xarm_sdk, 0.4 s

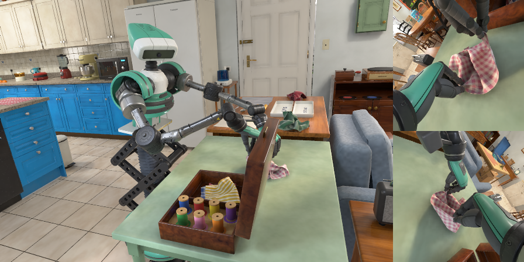R 610 -225 99, 0 0 -100, 73 68 0, 0, tips 14 41 126, 21 50 125, 4 47 126, -13 47 122, -27 49 109. L 662 -108 32, 0 0 -100, -70 71 0, 0, tips 15 -38 126, 22 -50 126, 4 -48 125, -12 -47 122, -27 -49 110. Base. Camera 812 -1268 564, -37 87 -32, 93 36 -9
right.set_servo_cartesian([610.1, -224.9, 98.8, -179.9, 0.1, 132.8])
right.set_gripper_position(0)
right.move_thumb(14.0, 41.0, 125.8)
right.move_index(20.8, 49.8, 125.4)
right.move_middle(3.7, 46.8, 125.7)
right.move_ring(-12.6, 47.4, 122.0)
right.move_little(-27.3, 49.0, 109.4)
left.set_servo_cartesian([662.2, -108.4, 31.7, -180.0, -0.1, -135.6])
left.set_gripper_position(0)
left.move_thumb(15.1, -37.6, 125.8)
left.move_index(22.3, -50.4, 125.7)
left.move_middle(3.7, -47.7, 125.5)
left.move_ring(-12.1, -46.5, 121.7)
left.move_little(-27.4, -48.6, 109.5)
base.move(0.0, 0.0, 0.0)

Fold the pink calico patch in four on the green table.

right.set_servo_cartesian([609.8, -224.6, 137.5, -180.0, 0.1, 125.4])
right.move_thumb(16.1, 58.2, 119.9)
right.move_index(20.2, 42.4, 122.6)
right.move_middle(4.2, 43.4, 123.9)
right.move_ring(-12.6, 47.3, 122.0)
right.move_little(-27.9, 49.4, 109.3)
left.set_servo_cartesian([649.7, -83.5, 77.9, -180.1, -0.3, -129.2])
left.set_gripper_position(2)
left.move_thumb(16.0, -54.0, 120.4)
left.move_index(20.5, -40.7, 122.5)
left.move_middle(4.5, -44.6, 124.2)
left.move_little(-27.5, -48.6, 109.5)
base.move(-0.1, 0.0, 0.0)
